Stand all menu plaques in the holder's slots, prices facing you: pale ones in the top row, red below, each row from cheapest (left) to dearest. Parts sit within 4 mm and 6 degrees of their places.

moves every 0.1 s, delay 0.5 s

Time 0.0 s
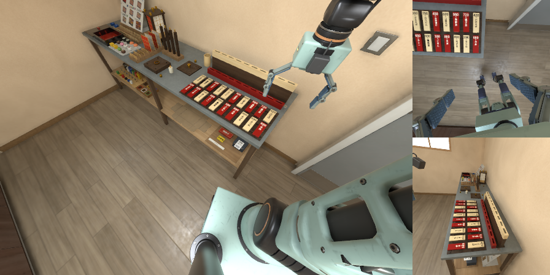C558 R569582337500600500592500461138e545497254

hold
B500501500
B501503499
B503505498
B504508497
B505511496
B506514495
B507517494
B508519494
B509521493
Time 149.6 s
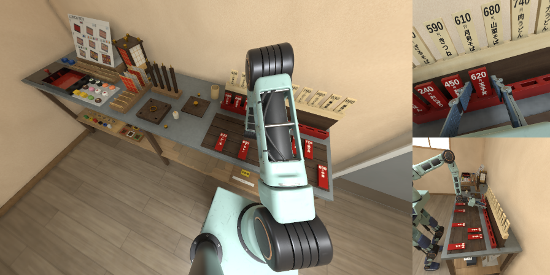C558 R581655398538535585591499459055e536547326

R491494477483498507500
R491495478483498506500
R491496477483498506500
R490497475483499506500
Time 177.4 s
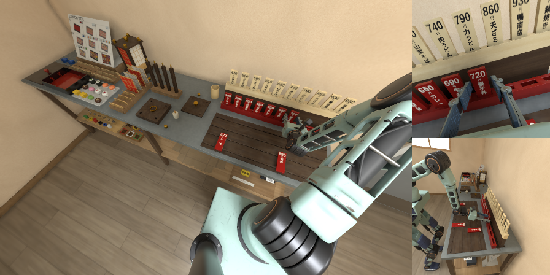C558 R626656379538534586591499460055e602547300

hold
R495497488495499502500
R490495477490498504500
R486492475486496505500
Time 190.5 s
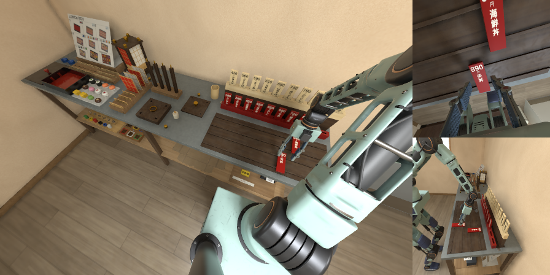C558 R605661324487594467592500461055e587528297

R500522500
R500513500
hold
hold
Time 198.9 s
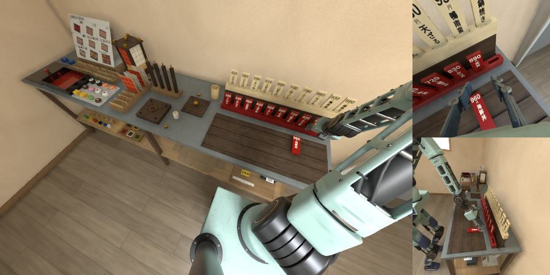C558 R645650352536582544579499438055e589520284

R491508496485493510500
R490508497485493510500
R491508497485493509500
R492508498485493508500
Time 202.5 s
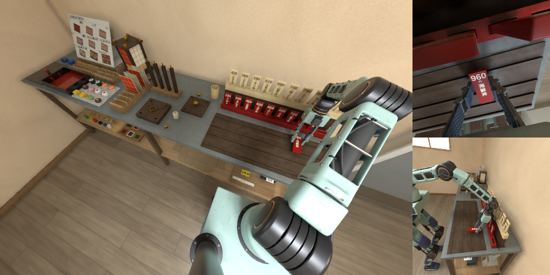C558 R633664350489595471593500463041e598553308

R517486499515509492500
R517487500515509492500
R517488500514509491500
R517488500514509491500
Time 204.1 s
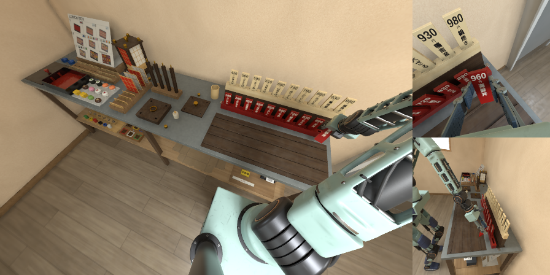C558 R660642349546575547572500430041e590518281

R510501514513486493500
R509504516512486494500e529533489
R509507516510487495500e525533493
R505509510505492497500e517524496
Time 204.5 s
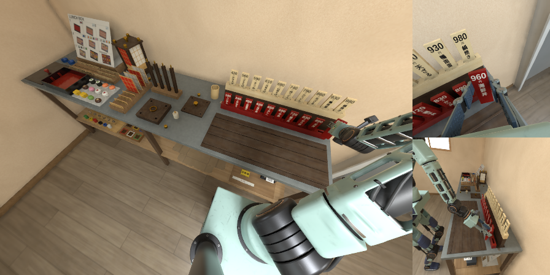C558 R667640353551556565579499439041e600524276

R502507503
R500506500
R500505500
hold
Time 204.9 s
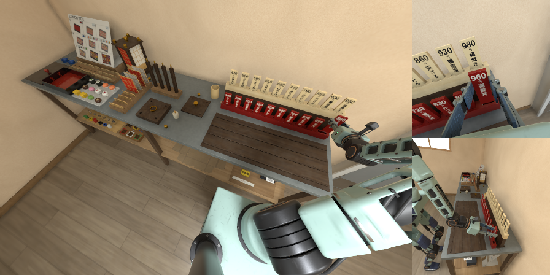C558 R671641359540538583590500456041e613536270

R500502500
hold
hold
hold
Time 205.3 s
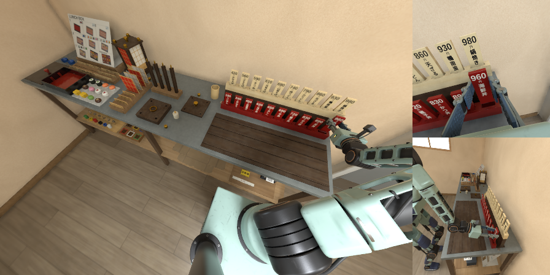C558 R672645361537535586592500461041e618543269

hold
R500502498501501499500
R499506497502502499500
R499512498
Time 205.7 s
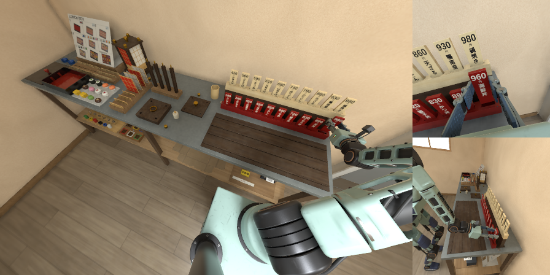C558 R672645361537535586592500460041e619544269

R499517500
R500520500
R500519500
R500511500
R500504500
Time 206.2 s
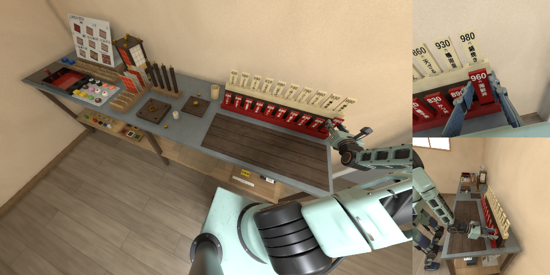C558 R672648360539533586591500459041e620547270

R500500500
hold
R500499500500500500514
hold
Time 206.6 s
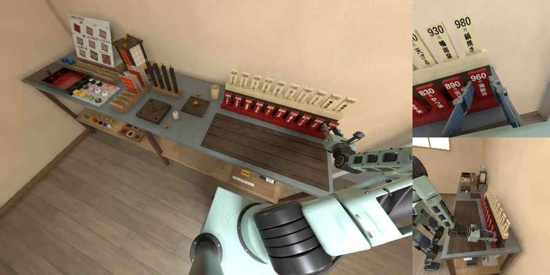C558 R672655360539533586591500459041e622552271

R500500500
hold
R499500498
R493498486499500501500
R487496472498500501500
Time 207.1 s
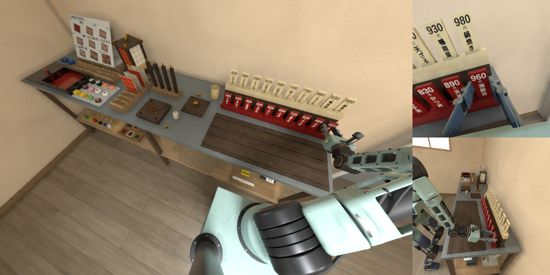C558 R672655360539533586591500459041e622553271

R480491463497499501500
R476486461497499501500
R473480464497499501500
R472475468497499502500
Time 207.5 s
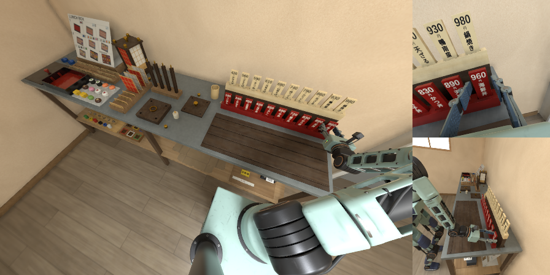C558 R672655360539533586591500459055e622553271

R476475476497499502500
R481478483498499501500
R489488492
R497496498
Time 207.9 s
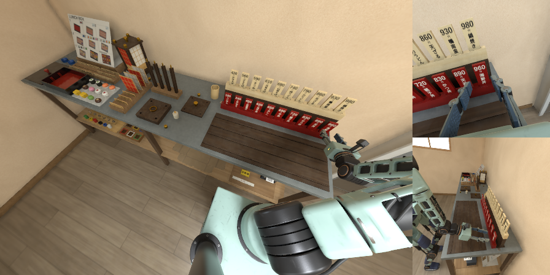C558 R664651345538537585591500459055e619543264

R500500500
hold
hold
hold
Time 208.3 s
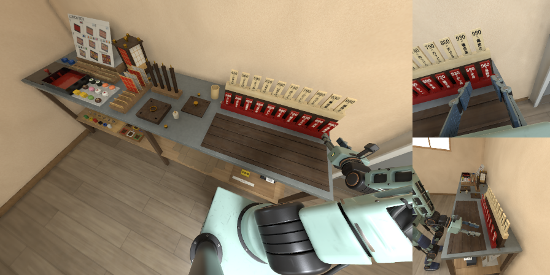C558 R652640334537541583592500460055e609527258

hold
hold
hold
hold
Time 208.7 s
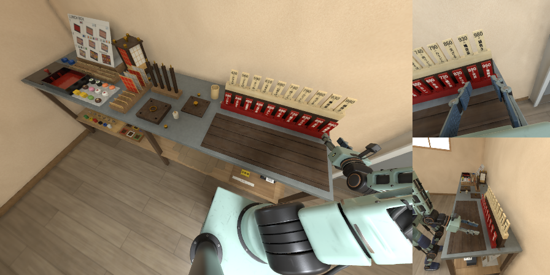C558 R652640333536541583592500460055e609527257

hold
hold
hold
hold
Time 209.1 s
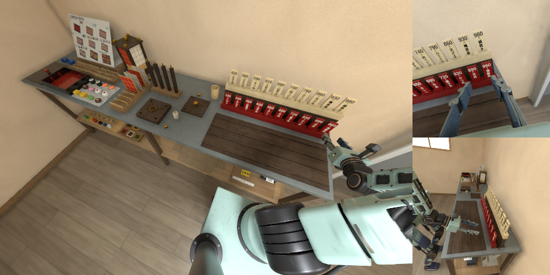C558 R652640333536541584592500460055e609527257

hold
hold
hold
hold
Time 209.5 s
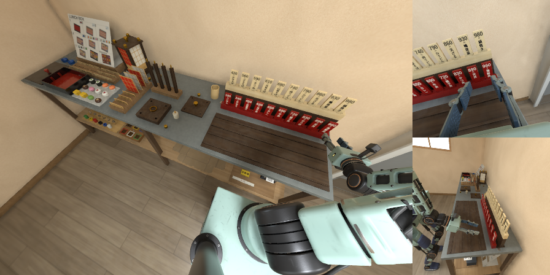C558 R652640333536541584592500460055e609527257

hold
hold
hold
hold
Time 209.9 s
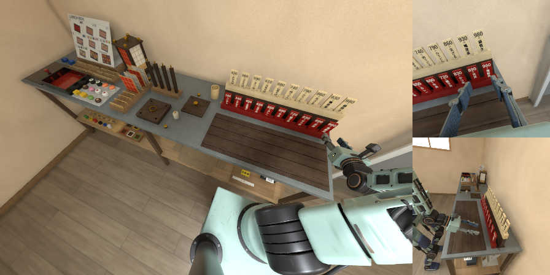C558 R652640333536541584592500460055e609527257

hold
hold
hold
hold
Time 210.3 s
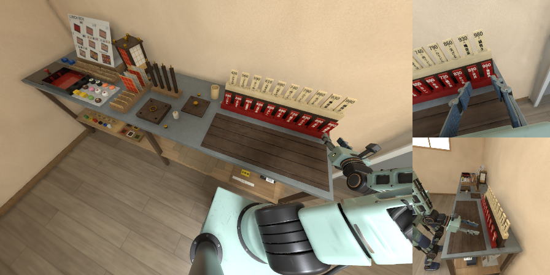C558 R652640333536541584592500460055e609527257

done
